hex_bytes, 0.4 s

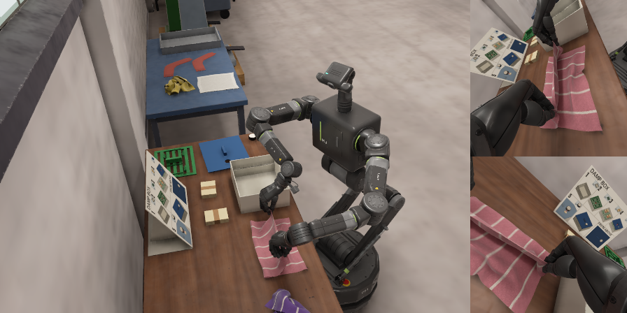R 58 1266 1351, 0 100 -1, -98 0 -21, 0, tips 13 41 126, 20 52 126, 4 51 127, -12 47 122, -27 49 110. L 97 1267 1115, 0 100 0, 60 0 -80, 0, tips 13 -39 125, 17 -51 125, 4 -51 126, -13 -47 122, -28 -49 109. Base. Camera 1356, -4 58 81, 100 7 0

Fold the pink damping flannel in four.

7AE5C29BF8147EA802FFF800800800800800800800800800800800800800800800A298B29A6800800800FFF800800800800800800800800800800800800800800800800800800
